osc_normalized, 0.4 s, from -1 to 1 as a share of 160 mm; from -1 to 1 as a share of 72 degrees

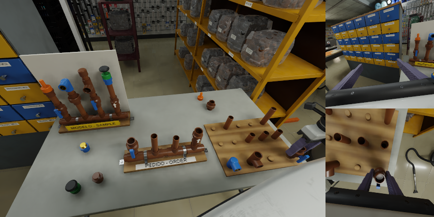R 182 -669 54, 0 0 -100, -27 -96 0, 44. L 416 485 243, 96 20 -21, 21 -98 0, 128. Base. Head -24 45. Camera 144 -33 607, 65 -29 -71, -41 -91 0

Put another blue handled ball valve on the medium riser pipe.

[-0.002, 0.000, 0.074, 0.000, 0.000, 0.000, 0.47, 0.000, 0.000, 0.000, 0.000, 0.000, 0.000, -1.00, 0.000, 0.000, 0.000, 0.000, 0.000]
